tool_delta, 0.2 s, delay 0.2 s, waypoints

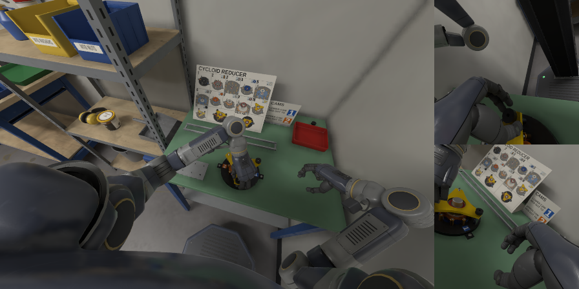R 329 516 203, -24 97 11, -22 -16 96, 36, tips 15 21 124, 23 73 125, 6 72 125, -10 40 66, -22 39 59. L 88 568 230, 0 100 1, -41 -1 91, 29, tips 23 -24 124, 23 -69 126, 5 -67 124, -9 -40 59, -22 -40 54. Base. Head 16 54. Camera 643, 0 81 59, 100 0 0

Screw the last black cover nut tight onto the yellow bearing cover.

R500501500500500500501t499500500m500500500r500500499l500500500 L500500500500500500508t493503501i500497499m501494501r499500504l501502503 B500500500
